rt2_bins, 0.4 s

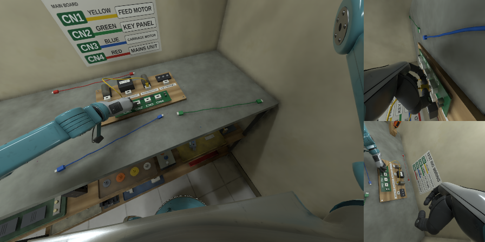R 595 -210 1226, 16 -13 -98, 64 77 0, 8, tips 18 30 107, 18 64 108, 7 43 74. L 586 181 845, 80 18 -58, -26 96 -6, 2, tips 16 -34 106, 23 -58 109, 6 -45 63. Base. Camera 180 -11 1251, 56 -8 -83, -15 -99 0

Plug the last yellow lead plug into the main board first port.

0 128 128 128 128 128 128 233 128 128 128 128 128 128 128 128 128 128 128 128 128 128 128 255 129 128 127 128 128 128 128 128 128 128 128 128
